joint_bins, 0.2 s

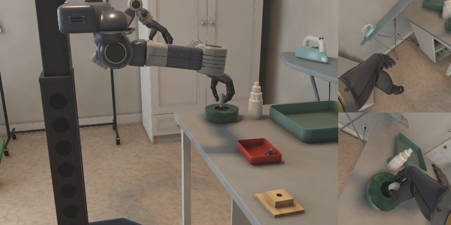R joints 6 83 -91 87 46 -94 99, 516 18 887, -1 0 -100, 95 -32 -1, 18, tips 14 31 124, 20 64 125, 4 64 125, -12 60 122, -27 61 109. L joints -90 -66 143 109 76 -109 0, 348 448 1047, 0 0 -100, -100 0 0, 73, tips 15 -3 124, 21 -91 125, 4 -91 125, -12 -92 122, -28 -93 108. Torso joints 520. Base. Camera -3 -1386 1312, 20 93 -31, 98 -21 -2

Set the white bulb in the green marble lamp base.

99 127 135 86 142 87 187 7 128 128 128 128 128 128 128 128 128 128 128 128 128 128 128 128 128 128 128 128 128 128 196 128 128 128 128 128 128 128 128 128 128 128 128 128 128 128 128 128 128 128
